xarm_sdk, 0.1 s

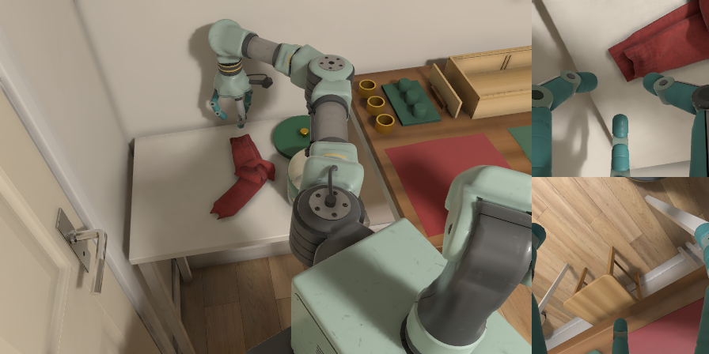R 379 59 154, 0 0 -100, 0 100 0, 142, tips 0 -82 147, 71 41 147, -71 41 147. L 159 776 87, 0 0 -100, -13 -99 0, 50, tips 0 33 146, 29 -17 147, -28 -17 147. Base. Camera -197 -73 884, 30 58 -75, 87 -50 -4
right.set_servo_cartesian([378.7, 58.8, 153.7, -179.9, -0.1, 180.0])
right.set_gripper_position(850)
right.move_thumb(0.0, -81.8, 146.7)
right.move_index(70.7, 40.8, 146.7)
right.move_middle(-70.7, 40.8, 146.7)
left.set_servo_cartesian([158.7, 776.2, 86.8, 179.9, 0.0, -7.5])
left.set_gripper_position(302)
left.move_thumb(0.0, 33.2, 146.3)
left.move_index(29.0, -16.7, 146.6)
left.move_middle(-28.5, -16.6, 146.6)
base.move(0.0, 0.0, 0.0)

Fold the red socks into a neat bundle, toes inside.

right.set_servo_cartesian([378.6, 58.8, 154.1, -180.0, -0.1, 180.0])
left.set_servo_cartesian([157.3, 759.7, 91.0, 180.1, -0.1, -7.4])
left.set_gripper_position(455)
left.move_thumb(0.0, 48.0, 146.3)
left.move_index(41.7, -23.8, 146.6)
left.move_middle(-41.7, -23.7, 146.6)
base.move(0.1, -0.1, 0.0)
